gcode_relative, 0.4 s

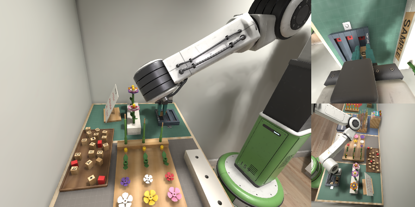R 480 -313 58, -1 0 -100, 98 -20 0, 19. Base. Camera 798 305 508, -35 -79 -49, -93 36 8

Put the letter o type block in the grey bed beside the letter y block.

G91 G1 X0.1 Y-0.1 Z-3.6 A0.2 B-0.7 C0.0 S13.1
